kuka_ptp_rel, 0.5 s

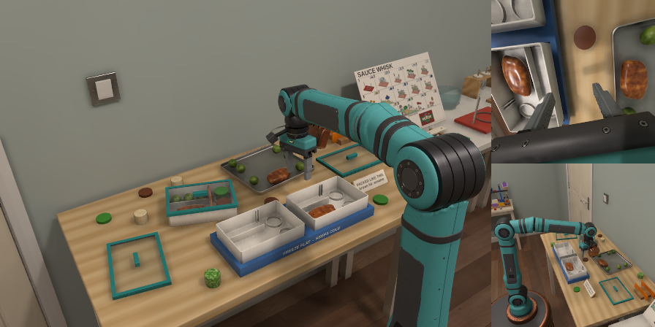R joints 11 -1 103 -1 83 73, 611 -105 99, -10 1 -99, 99 12 -10, 64. Base. Camera -297 609 812, 74 -43 -51, -52 -85 -4

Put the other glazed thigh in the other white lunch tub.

PTP_REL {A1 -0.74, A2 9.14, A3 -8.11, A4 -0.68, A5 -3.07, A6 -3.94}
